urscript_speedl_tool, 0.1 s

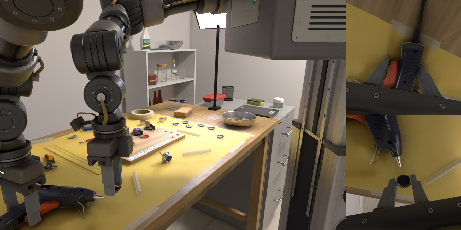R -132 303 490, 0 100 0, 18 0 98, 29. L -309 338 439, 0 100 0, -90 -1 44, 56. Base. Camera 357, 0 28 96, 100 0 0

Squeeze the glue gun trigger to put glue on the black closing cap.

speedl(in_tool([-0.002, -0.004, 0.004, 0.00, 0.00, 0.00]), a=5) # right
rq_move(194) # right
speedl(in_tool([0.000, 0.000, 0.000, 0.00, 0.00, 0.00]), a=5) # left
rq_move(129) # left
set_base([0.000, 0.000, 0.00])
